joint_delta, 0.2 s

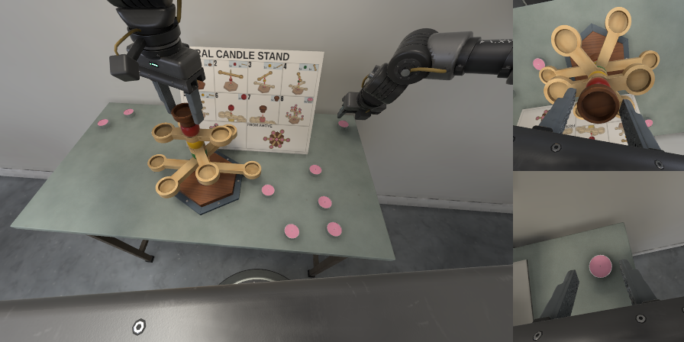R joints 107 43 -122 96 -54 -16 -31, 654 -362 809, 49 -7 -87, -14 -99 0, 55. L joints 134 17 -111 109 -70 37 151, 460 122 1004, 0 1 -100, 51 86 0, 59. Torso joints 584. Base. Head -4 55. Camera 122 -4 1269, 57 -3 -82, -6 -100 0

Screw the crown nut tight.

R501500500501499500500500 L500504500501504500570500 B500500500 E501500
